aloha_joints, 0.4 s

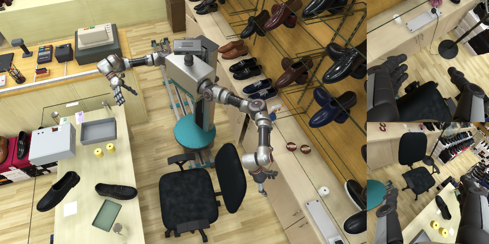R joints 92 25 -46 95 114 -82 45, 557 5 566, -7 81 -59, 83 37 41, 126, tips 0 -75 145, 23 74 147, 0 74 147, -23 74 147. L joints 16 111 -23 60 -102 88 -11, 294 906 388, -23 50 -83, 90 43 1, 86, tips 0 53 145, 23 -51 147, 0 -51 147, -23 -51 147. Torso joints 552. Base. Camera 892 991 1631, -35 -47 -81, -76 65 -5
[0.271, 1.944, -0.398, 1.045, -1.779, 1.531, -0.197, 0.68, 0.000, 0.053, 0.145, 0.023, -0.051, 0.147, 0.000, -0.051, 0.147, -0.023, -0.051, 0.147, 1.609, 0.436, -0.811, 1.666, 1.997, -1.429, 0.785, 1.00, 0.000, -0.075, 0.145, 0.023, 0.074, 0.147, 0.000, 0.074, 0.147, -0.023, 0.074, 0.147, 0.552, 0.000, 0.000, 0.000]

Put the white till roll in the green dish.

[0.276, 1.948, -0.403, 1.051, -1.778, 1.533, -0.194, 0.69, 0.000, 0.053, 0.145, 0.023, -0.051, 0.147, 0.000, -0.051, 0.147, -0.023, -0.051, 0.147, 1.608, 0.440, -0.809, 1.672, 1.998, -1.427, 0.786, 1.00, 0.000, -0.075, 0.145, 0.023, 0.074, 0.147, 0.000, 0.074, 0.147, -0.023, 0.074, 0.147, 0.552, 0.038, 0.077, 0.082]
